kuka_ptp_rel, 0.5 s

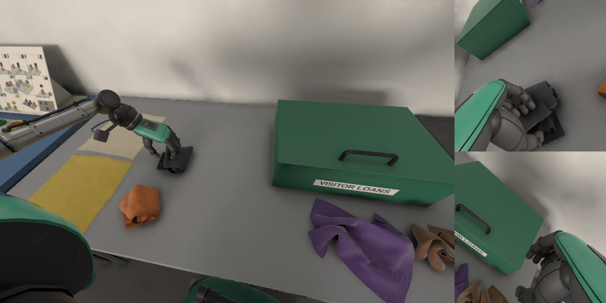R joints 80 99 -50 120 97 -71 12, 427 -374 283, 0 0 -100, 98 21 0, 47, tips 15 16 124, 21 78 125, 4 78 125, -13 78 122, -27 80 109. L joints 17 79 -17 99 109 -67 -66, 432 373 45, -1 5 -100, -35 94 5, 37, tips 14 -21 124, 21 -73 125, 4 -73 125, -13 -74 122, -28 -76 109. Torso joints 230. Base. Head 19 40. Camera 140 28 480, 63 25 -74, 32 -95 -5

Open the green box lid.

R: PTP_REL {A1 0.01, A2 0.05, A3 -0.01, A4 0.02, A5 0.03, A6 0.03, A7 -0.02}
R: GRIP(46.8)
L: PTP_REL {A1 9.11, A2 -1.69, A3 -2.15, A4 3.34, A5 -8.84, A6 -9.23, A7 9.39}
L: GRIP(45.1)
L: SET_thumb({thumb_x 0.0, thumb_y 3.7, thumb_z 0.0})
L: SET_index({index_x 0.0, index_y -4.9, index_z 0.0})
L: SET_middle({middle_x 0.0, middle_y -4.7, middle_z 0.0})
L: SET_ring({ring_x 0.0, ring_y -4.1, ring_z 0.0})
L: SET_little({little_x 0.0, little_y -4.7, little_z 0.0})
